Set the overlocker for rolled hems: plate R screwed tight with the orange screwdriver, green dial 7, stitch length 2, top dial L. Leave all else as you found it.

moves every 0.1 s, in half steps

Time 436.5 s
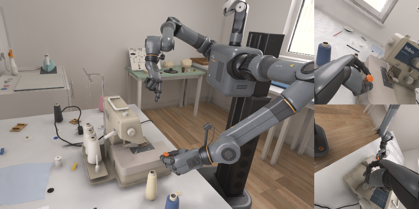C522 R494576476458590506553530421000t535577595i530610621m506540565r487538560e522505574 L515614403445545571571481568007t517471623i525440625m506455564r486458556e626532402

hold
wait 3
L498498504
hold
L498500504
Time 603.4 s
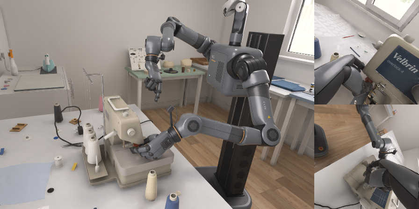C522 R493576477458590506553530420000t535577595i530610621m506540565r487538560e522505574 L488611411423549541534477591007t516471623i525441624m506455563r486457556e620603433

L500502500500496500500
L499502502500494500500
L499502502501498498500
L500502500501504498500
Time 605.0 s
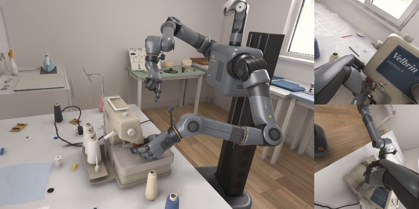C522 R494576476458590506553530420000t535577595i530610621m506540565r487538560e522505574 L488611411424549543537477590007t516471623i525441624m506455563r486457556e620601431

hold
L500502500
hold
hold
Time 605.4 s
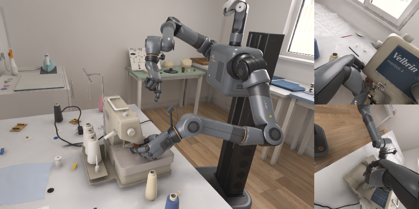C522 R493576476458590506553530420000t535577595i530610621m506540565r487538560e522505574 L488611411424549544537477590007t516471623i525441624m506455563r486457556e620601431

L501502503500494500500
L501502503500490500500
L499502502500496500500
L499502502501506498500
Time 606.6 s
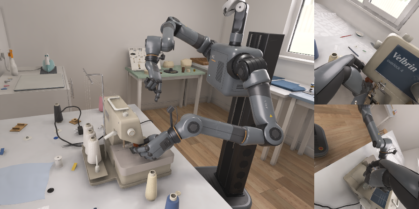C522 R493576477458590506553530420000t535577595i530610621m506540565r487538560e522505574 L488611411426549546540477589007t516471623i525441624m506455563r486457556e620601430

L499502497501518498500
L497502496501520498500
L499502497500508500500
L501502498500496500500
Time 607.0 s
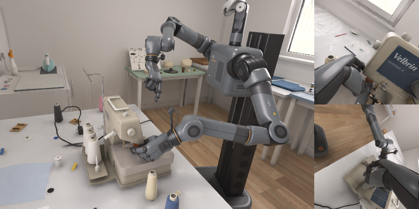C522 R493576476458590506553530420000t535577595i530610621m506540565r487538560e522505574 L488611411430549552547477585007t516471623i525441624m506455563r486457556e621596425

hold
L499502502
hold
hold
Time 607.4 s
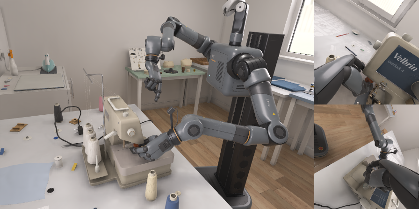C522 R493576476458590506553530420000t535577595i530610621m506540565r487538560e522505574 L488611411429549551546477586007t516471623i525441624m506455563r486457556e621597426

hold
hold
L498502499500504500500
L496502498500508500500
L498502499500502500500
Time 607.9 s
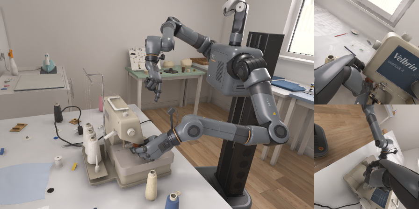C522 R493576477458590506553530420000t535577595i530610621m506540565r487538560e522505574 L488611411430549553548477585007t517472623i525441624m506455563r486457556e621596424

L500502500500494500500
hold
hold
hold
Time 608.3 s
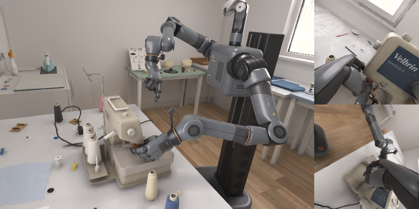C522 R493576477458590506553530420000t535577595i530610621m506540565r487538560e522505574 L488611410429549551546477586007t517472623i525441624m506455563r486457556e621597426

hold
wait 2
L498502499500504500500
L498502499500506500500
L501502498500502500500
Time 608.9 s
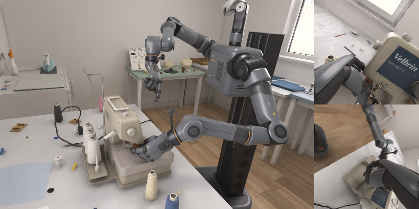C522 R493576477458590506553530420000t535577595i530610621m506540565r487538560e522505574 L487611410430549553548477585007t517472623i525441624m506455563r486457556e621596425

L500502500500494500500
hold
hold
hold
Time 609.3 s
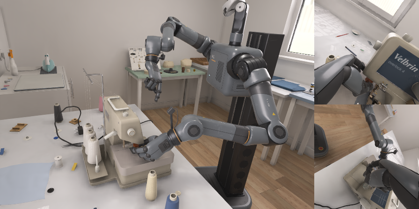C522 R493576477458590506553530420000t535577595i530610621m506540565r487538560e522505574 L487611410429549551546477586007t517472623i525441624m506455563r486457556e621597426

hold
hold
hold
L498502499500504500500
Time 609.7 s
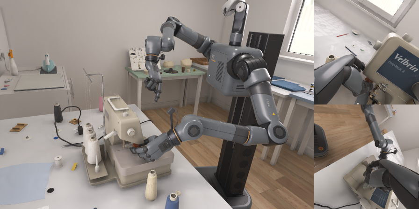C522 R493576477458590506553530420000t535577595i530610621m506540565r487538560e522505574 L487611410429548551546477586007t517472623i525441624m506455563r486457556e621597426

L498502499500508500500
L501502498500502500500
L500502500500494500500
hold
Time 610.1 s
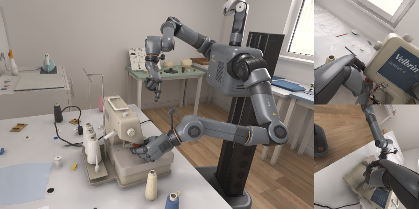C522 R494576476458590506553530420000t535577595i530610621m506540565r487538560e522505574 L488611410429548551546477586007t517472623i525441624m506455563r486457556e621597425

hold
hold
hold
hold
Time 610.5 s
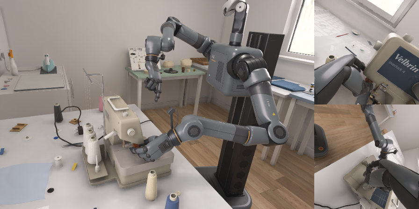C522 R494576476458590506553530420000t535577595i530610621m506540565r487538560e522505574 L488611410429548551546477586007t517472623i525441624m506455563r486457556e621597426

hold
L499502502501492498500
L501502503501486498500
L501502503500486500500
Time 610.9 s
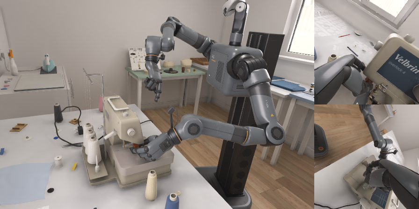C522 R493576476458590506553530420000t535577595i530610621m506540565r487538560e522505574 L488611410426549547540476588007t517472623i525441624m506455563r486457556e621599428

L499502502500490500500
L499502502500494500500
hold
hold
hold
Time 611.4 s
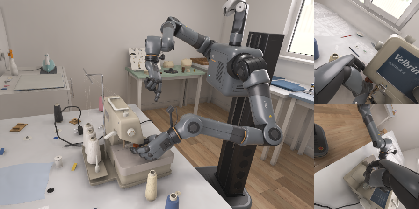C522 R493576476458590506553530420000t535577595i530610621m506540565r487538560e522505574 L488611410424548544537477590007t517471623i525441624m506455563r486457556e620601431

hold
L498502499498504499500
L498502499498506499500
L500502500500500500500
L501502503500494500500
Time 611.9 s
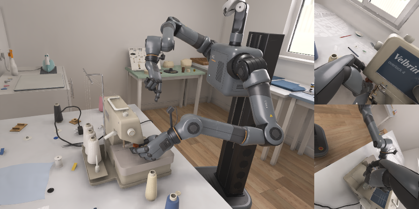C522 R494576476458590506553530420000t535577595i530610621m506540565r487538560e522505574 L488611410425549545539477589007t517472623i525441624m506455563r486457556e620601430

hold
hold
hold
hold
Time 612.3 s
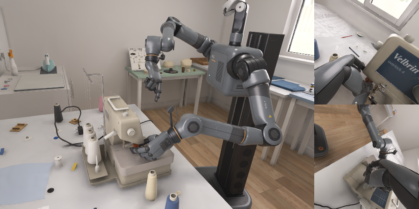C522 R493576476458590506553530420000t535577595i530610621m506540565r487538560e522505574 L488611410424549543537477590007t517472623i525441624m506455563r486457556e620602431

hold
L498502499500504500500
L498502499500506500500
L500502500500502500500e502494492
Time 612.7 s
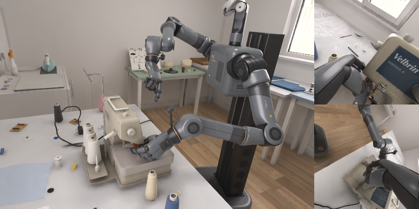C522 R493576476458590506553530420000t535577595i530610621m506540565r487538560e522505574 L487611410425549545539477589007t517472623i525441624m506455563r486457556e620601430

L501502503501496498500e501502503
L501502503501494498500e499506506
hold
hold
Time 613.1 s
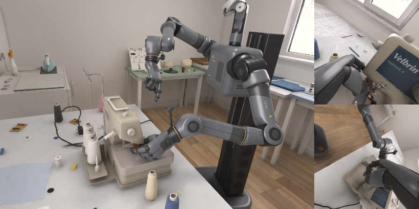C522 R493576477458590506553530420000t535577595i530610621m506540565r487538560e522505574 L488611411424549543537477590007t517472623i525441624m506455563r486457556e620601430

hold
hold
L498502499500504500500
L498502499500506500500
L500502500500502500500
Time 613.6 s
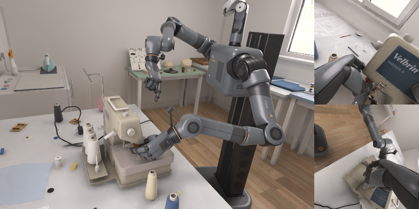C522 R493576476458590506553530420000t535577595i530610621m506540565r487538560e522505574 L487611411426549545539477589007t517472623i525441624m506455563r486457556e620600429

L501502503500496500500
hold
L499502502500498500500
hold
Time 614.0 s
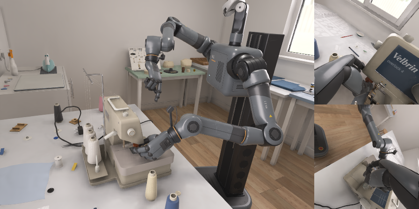C522 R493576477458590506553530420000t535577595i530610621m506540565r487538560e522505574 L488611411425549544537477590007t517472623i525441624m506455563r486457556e620601430

hold
hold
L497500501496500494500
L496500500493502488500
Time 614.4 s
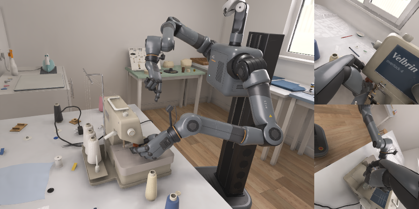C522 R494576477458590506553530420000t535577595i530610621m506540565r487538560e522505574 L487611411426552543537478590007t517472623i525441624m506455563r486457556e620601430

L497500501494502490500
Lt503479493i498521490
Lt504476492i498523489
hold
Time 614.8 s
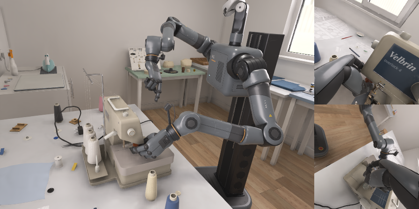C522 R494576477458590506553530420000t535577595i530610621m506540565r487538560e522505574 L487611411428555542537478590007t516471623i525441624m506455563r486457556e619600428

hold
hold
hold
L498500499
L501496498
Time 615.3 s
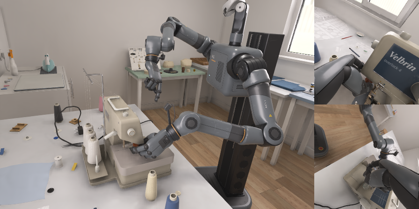C522 R493576477458590506553530420000t535577595i530610621m506540565r487538560e522505574 L487611411428555543537478590007t516471623i525441624m506455563r486457556e619600428

L514494494504498506500
L530492488507494512500t505483495i499517493
L552492481506492510500t504490498i499510496
L564492478501492503500
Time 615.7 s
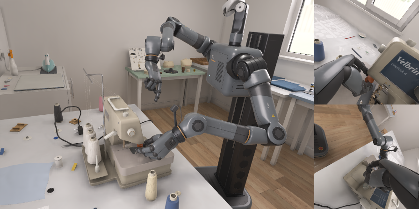C522 R493576476458590506553530420000t535577595i530610621m506540565r487538560e522505574 L493609408424549542535477591007t516472623i525441624m506455563r486457556e625600431

L552494481496496494500i499511496
L532496484493498483500
L527498486488500474500e508468464
L529498485484500468500e507462459
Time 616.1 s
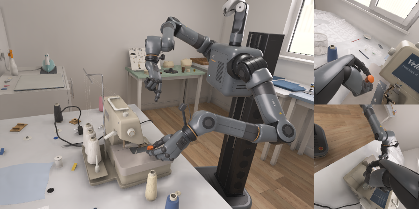C522 R493576476458590506553530421000t535577595i530610621m506540565r487538560e522505574 L503609404429559537530478593008t516472623i525441624m506455563r486457556e631596428

L535496483483500467500e504462460
L535494483484500468500t503487497i499512496e498464463
L533496483485500466500t503489497i499511496e495464464
L532496484483500465500t503486496i499513495e492462465
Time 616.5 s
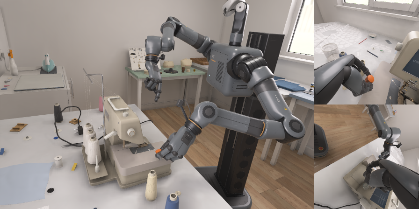C522 R493576476458590506553530420000t535577595i530610621m506540565r487538560e522505574 L510609400445579529525483595008t516472623i525441625m506455563r486457556e632588420

L532496484483500467500t504484496i499516494e492462467
L532498484483500467500t503489497i499511496e489464468
L524504487485500466500e480466468
L516510490485500466500t503488497i499512495
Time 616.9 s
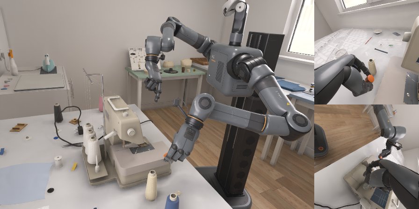C522 R494576476458590506553530421000t535577595i530610621m506540565r487538560e522505574 L518609397467592518521489597008t517472623i525441625m506455563r486457556e629580414

L507516490484498468500t503485496i499515494
L502520492483498467500t502489497i499511496
L498522495483500465500
L498522495485500466500
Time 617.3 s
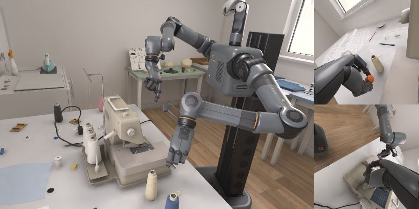C522 R493576476458590506553530420000t535577595i530610621m506540565r487538560e522505574 L519613395487599507519495598008t516472623i525441624m506455563r486457556e619575408

L500524496484500468500
L501524494484500468500
L500520496486500473500
L499514497490500480500
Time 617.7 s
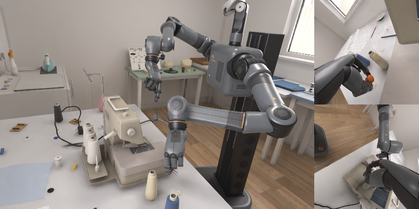C522 R493576476458590506553530420000t535577595i530610621m506540565r487538560e522505574 L520619393513599495518503598008t516472623i525441624m506455563r486457556e609573406

L501508498494500488500
L500502500
hold
L500500500500500500500
hold
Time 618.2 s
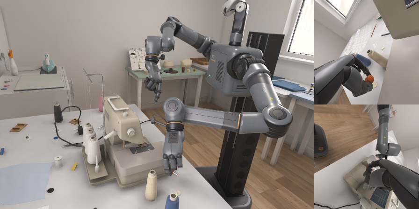C522 R493576476458590506553530420000t535577595i530610621m506540565r487538560e522505574 L520620392518598493518504598008t516472623i525441624m506455563r486457556e606573406

hold
hold
L501492503503500508500
L500486504507500517500e526492497
L502480505512500526500
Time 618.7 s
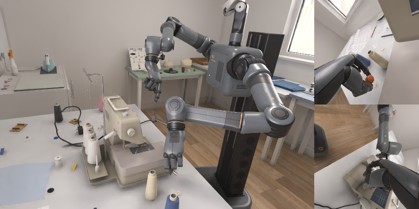C522 R493576476458590506553530420000t535577595i530610621m506540565r487538560e522505574 L520619393513599495518503598008t516472623i525441624m506455563r486457556e609573406

L501476507514500531500
L501476507516498532500
L501476507516498532500
L501476507515500534500
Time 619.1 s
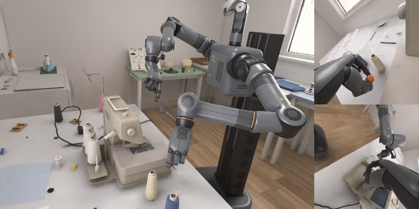C522 R493576476458590506553530420000t535577595i530610621m506540565r487538560e522505574 L519614395489599506517496598008t516472623i525441624m506455563r486457556e620574408

L499476506515500534500
L495480506514498531500
L489488510514498531500e533524525
L478494514515498534500e525526526
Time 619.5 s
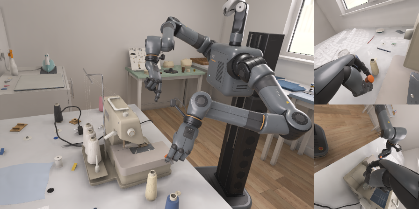C522 R493576476458590506553530420000t535577595i530610621m506540565r487538560e522505574 L517609397466593516519490598008t516472623i525441624m506455563r486457556e629579413

L470498517515500534500
L467502517515500534500
L467504517514498531500
L467504517516498532500t503486497i499513495
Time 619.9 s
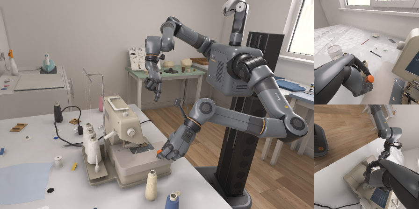C522 R493576476458590506553530420000t535577595i530610621m506540565r487538560e522505574 L510609401445579526521484596008t516472623i525441624m506455563r486457556e631586419

L467502517515500534500t503489498i499511497
L466504519515500534500t503488497i499512496
L466504519514498531500t503489498i499511496
L472504516511498528500
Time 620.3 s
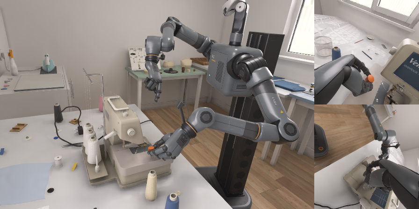C522 R493576476458590506553530420000t535577595i530610621m506540565r487538560e522505574 L502609405428561533525479594008t516472623i525441625m506455563r486457556e631595427

L476502513509500522500
L464504514506500512500e477518511
L451504519e456516499
L451504519
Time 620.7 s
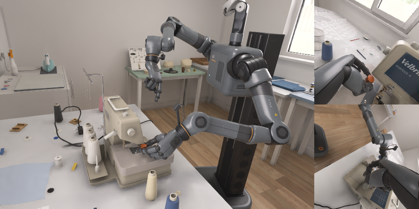C522 R494576476458590506553530421000t535577595i530610621m506540565r487538560e522505574 L494609408422551535527477593008t516472624i525441625m506455563r486457556e625599430

L461502517500500500500
L474500512
L488500506
L496504503
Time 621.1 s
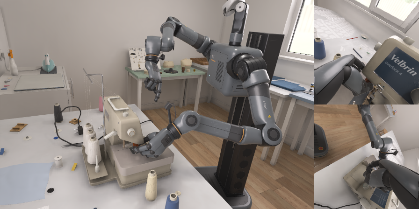C522 R493576476458590506553530420000t535577595i530610621m506540565r487538560e522505574 L488610410422551535527477594008t516472624i525440625m506455563r486457556e619601431

L497506501
hold
L500502500
L502502501
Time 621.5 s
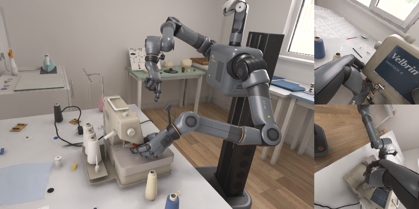C522 R493576476458590506553530420000t535577595i530610621m506540565r487538560e522505574 L487611411422551535527477593008t517472624i525440625m506455563r486457556e619602431

L502504501
hold
L500502500
Lt502486496i499513495
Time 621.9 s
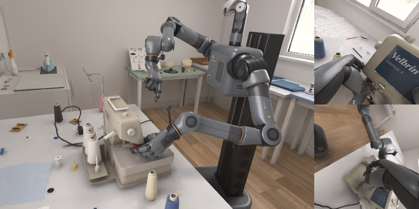C522 R493576476458590506553530420000t535577595i530610621m506540565r487538560e522505574 L487611411422551535527477593008t517472624i525440625m506455563r486457556e619602431

Lt502484495i499516493
Lt502481494i498518492
Lt503479493i498520491
Lt504477492i498521490
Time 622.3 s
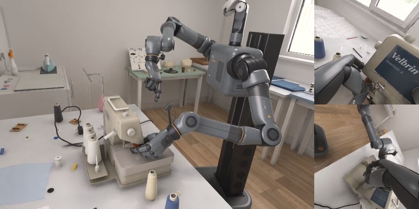C522 R493576477458590506553530420000t535577595i530610621m506540565r487538560e522505574 L487611411422551535527477593007t516472623i525441624m506455563r486457556e619602431

Lt504476492i498522490
hold
L500502500500496500500t505476492
L500502500500492500500
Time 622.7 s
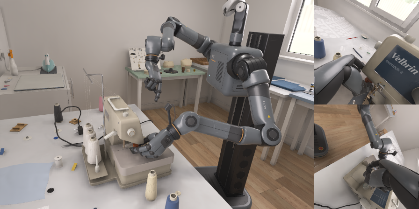C522 R493576477458590506553530420000t535577595i530610621m506540565r487538560e522505574 L487611411421551535526477594007t515471623i525441624m506455563r486457556e619602432

L500502500500498500500
L500502500500504500500
hold
hold
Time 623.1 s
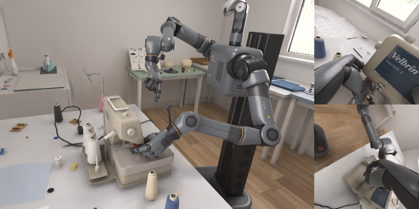C522 R493576477458590506553530420000t535577595i530610621m506540565r487538560e522505574 L487611411421551535527477594007t515471623i525441624m506455563r486457556e619602432

hold
hold
hold
L500502500500496500500
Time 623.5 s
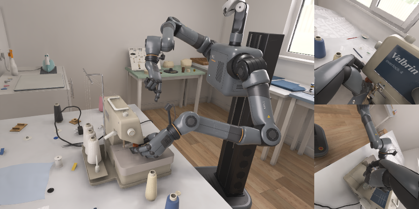C522 R493576477458590506553530420000t535577595i530610621m506540565r487538560e522505574 L487611411421551535527477594007t515471623i525441624m506455563r486457556e619602432

hold
L499502502
L500502500500502500500
L500502500500504500500
